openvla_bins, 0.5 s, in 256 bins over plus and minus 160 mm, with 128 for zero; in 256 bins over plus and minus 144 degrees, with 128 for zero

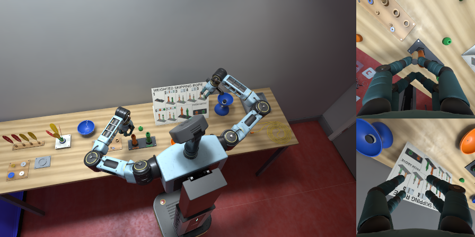R 195 -173 1577, -23 37 90, -69 59 -41, 42, tips 19 -29 131, 19 29 131, -19 29 131, -19 -29 131. L -331 90 1535, -5 54 84, 59 -67 46, 7, tips 19 10 130, 19 -13 130, -19 -5 130, -19 5 130. Base. Camera 1541, 4 -54 -84

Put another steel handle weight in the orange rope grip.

128 128 128 128 128 128 95 128 128 128 128 128 128 128 128 128 128 128 128 140 136 137 128 131 132 0 128 128 128 128 128 128 128 128 128 128 128 128 128 128 128
